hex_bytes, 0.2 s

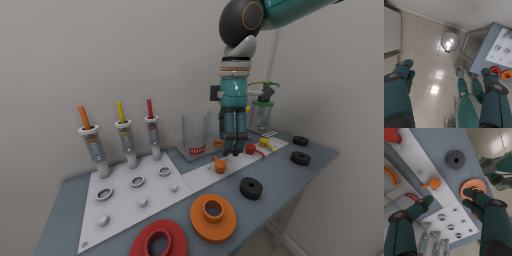R 85 159 276, 1 100 0, 1 0 -100, 57, tips 0 -38 145, 12 36 147, -12 36 147. L -475 -76 -24, 0 100 0, 71 0 70, 126, tips 0 75 145, 12 -74 147, -12 -74 147. Base. Head -45 24. Camera 293, 0 41 91, 100 0 0

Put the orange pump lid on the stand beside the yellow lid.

7219FF9028008008008BE800800800800800800800800800800800800800800800000800800800800800800800800800800800800800800
